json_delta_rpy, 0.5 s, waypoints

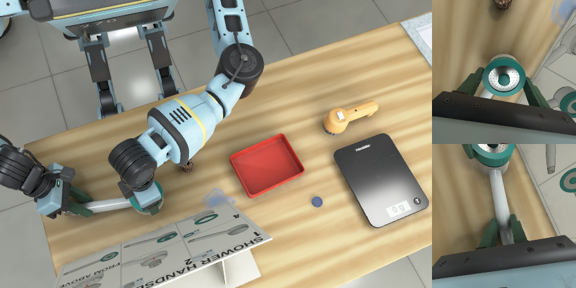R 553 -182 24, 30 49 -82, 95 -10 29, 26. L 572 -38 51, 1 0 -100, 97 23 1, 79. Base. Camera 874 6 997, -37 15 -92, 28 96 4

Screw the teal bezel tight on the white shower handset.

{"right": {"position": {"x": -0.1, "y": 0.0, "z": 0.0}, "rotation": {"roll": -0.1, "pitch": -0.1, "yaw": 0.0}, "grip": 0.00}, "left": {"position": {"x": 0.2, "y": 0.2, "z": 0.2}, "rotation": {"roll": 0.0, "pitch": 0.0, "yaw": -26.9}, "grip": 0.63}}
